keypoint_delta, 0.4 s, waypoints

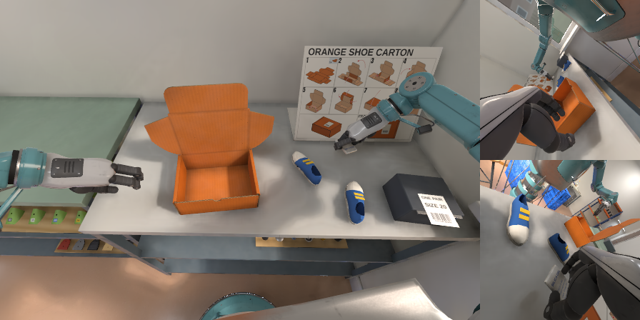R 337 476 426, -7 98 20, -94 1 -34, 23, tips 16 20 107, 16 73 108, 6 44 64. L -255 379 222, 12 95 30, -97 18 -18, 37, tips 15 -21 124, 21 -72 125, 5 -73 125. Base. Head -10 52. Camera 1330, 0 79 62, 100 0 0

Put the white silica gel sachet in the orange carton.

R463432477487499495515499507t500504499i500496499m500500501 L500500500504499501496501499t499500500i500500500m500499500 B500500500 E501500
